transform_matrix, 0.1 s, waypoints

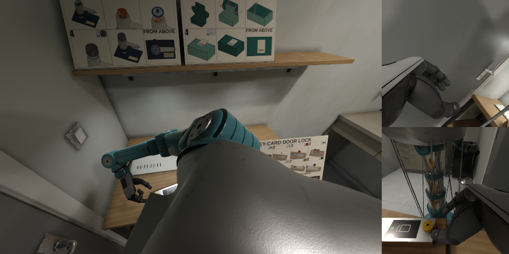R 294 -273 945, -61 -23 -76, -31 95 -3, 23, tips 15 21 124, 15 73 126, 7 44 74. L 117 267 950, 34 -92 -18, -94 -35 -1, 38, tips 15 -20 124, 21 -74 125, 4 -74 125. Base. Head -76 40. Camera 43 -82 1557, 19 -74 -65, -97 -25 0
right matrix: -0.724 -0.315 -0.614 0.294 -0.217 0.949 -0.231 -0.273 0.655 -0.034 -0.755 0.945; gripper: 0.023; thumb: 0.015 0.021 0.124; index: 0.015 0.073 0.126; middle: 0.007 0.044 0.074
left matrix: 0.055 -0.938 0.341 0.117 -0.168 -0.346 -0.923 0.267 0.984 -0.006 -0.176 0.950; gripper: 0.038; thumb: 0.015 -0.020 0.124; index: 0.021 -0.074 0.125; middle: 0.004 -0.074 0.125
base: 0.000 0.000 0.000
head: -1.321 0.707

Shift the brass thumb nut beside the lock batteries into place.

right matrix: -0.719 -0.304 -0.625 0.294 -0.229 0.953 -0.200 -0.270 0.656 -0.001 -0.754 0.947; thumb: 0.015 0.020 0.124; middle: 0.007 0.044 0.073
left matrix: 0.059 -0.938 0.341 0.117 -0.170 -0.346 -0.923 0.267 0.984 -0.004 -0.179 0.950; gripper: 0.039; thumb: 0.015 -0.019 0.124
head: -1.312 0.707
